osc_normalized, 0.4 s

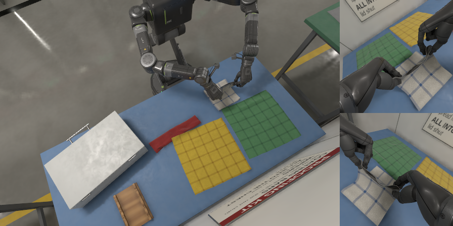R 633 -19 944, -17 24 -96, 96 25 -10, 0, tips 16 44 123, 24 57 125, 6 55 124, -10 43 56, -22 42 51. L 633 125 944, -17 -24 -96, -96 27 10, 0, tips 15 -39 125, 24 -49 125, 5 -49 125, -10 -43 56, -22 -42 51. Base. Camera 1019 -484 2019, -36 13 -92, 48 87 -6

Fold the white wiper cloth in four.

[0.168, -0.003, -0.162, -0.031, 0.089, -0.003, 1.00, 0.003, 0.016, -0.006, 0.000, -0.011, -0.001, 0.002, -0.010, -0.006, 0.000, 0.000, 0.000, 0.000, 0.000, 0.000, 0.165, 0.000, -0.167, 0.027, 0.088, 0.006, 1.00, 0.000, 0.000, 0.000, 0.000, 0.000, 0.000, 0.000, 0.000, 0.000, 0.000, 0.000, 0.000, 0.000, 0.000, 0.000, 0.000, 0.000, 0.000]
